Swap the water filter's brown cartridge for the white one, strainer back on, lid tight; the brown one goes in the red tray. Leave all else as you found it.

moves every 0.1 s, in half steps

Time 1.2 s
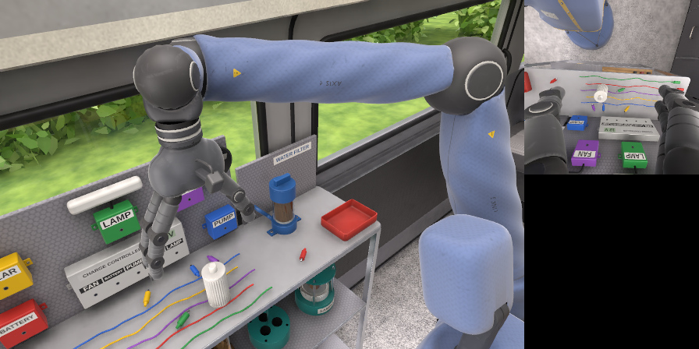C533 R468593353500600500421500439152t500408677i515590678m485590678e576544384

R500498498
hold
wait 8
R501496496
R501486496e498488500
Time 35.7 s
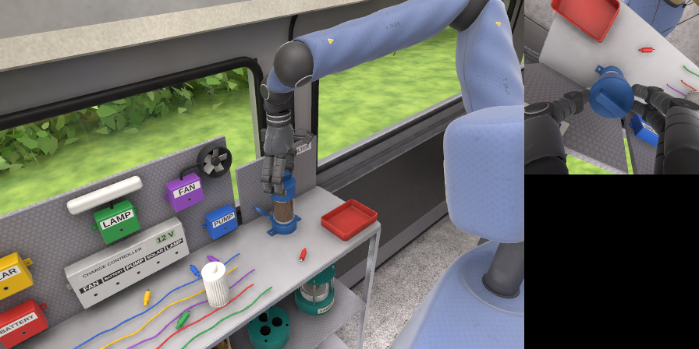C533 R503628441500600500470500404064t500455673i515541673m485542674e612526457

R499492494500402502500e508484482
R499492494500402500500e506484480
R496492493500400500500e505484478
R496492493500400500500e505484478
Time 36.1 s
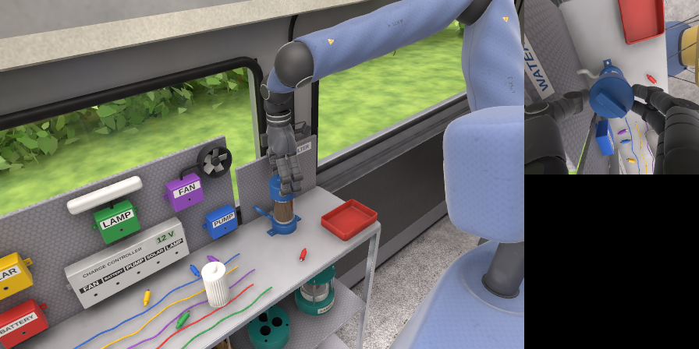C533 R503628441500600500541500409064t500455673i515541673m485542674e613522452

R498492492498400500500e505482478
R498492492498402500500e505482478
R498490492498402500500e505484478
R498490492500400500500e505484478
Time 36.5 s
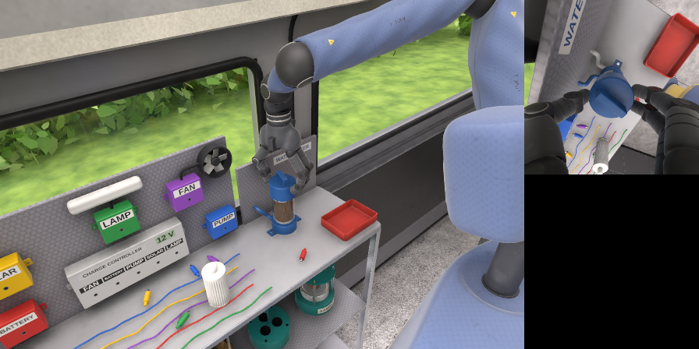C533 R503627441500600500591500459064t500455673i515541673m485542674e614518447

R498490492500400500500e505482476
R500490490498400500500e504482474
R500490492498402500500e504482472
R500490492500400500500e502482471
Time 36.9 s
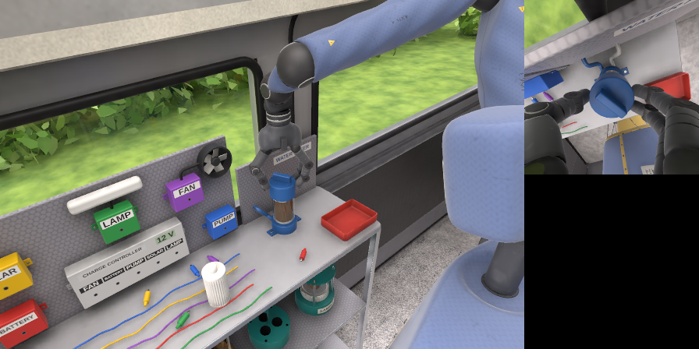C533 R503627441500600500595500530064t500455673i515541673m485542674e615514441

R500490492500398500500e501480469
R500490492500396500500e501482469
R502488491500396500500e501480467
R503488493500396500500e500480465
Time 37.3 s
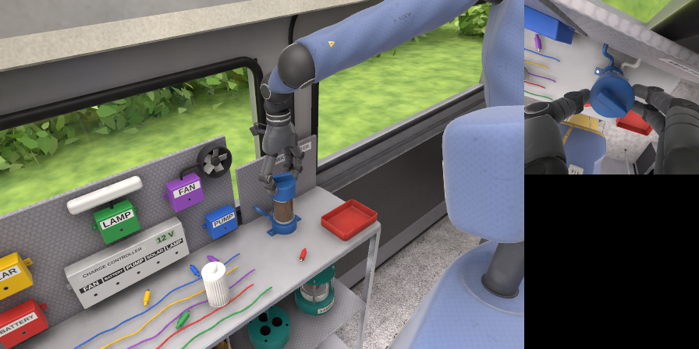C533 R502627441500600500548500588064t500456673i515542674m485543674e614510434

R503488493500396500500e498482466
R503488493500396500500e498482464
R503488495500396498500e495482462
R503488495500420500500e495486470
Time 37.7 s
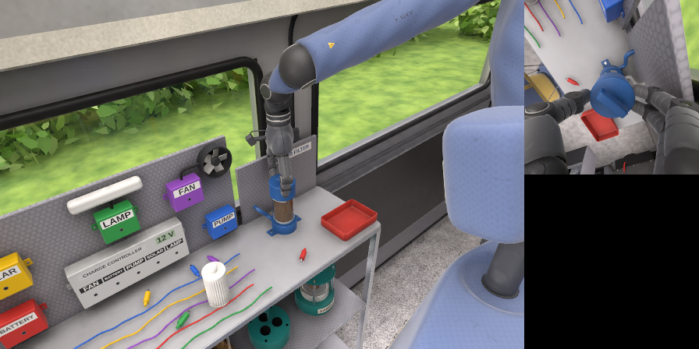C533 R502627440500600500476500597064t500456673i515542674m485543674e614506426

R501488496500460500500
hold
hold
Rt500521495i500485497m500484497
Rt500507499i500495499m500494499
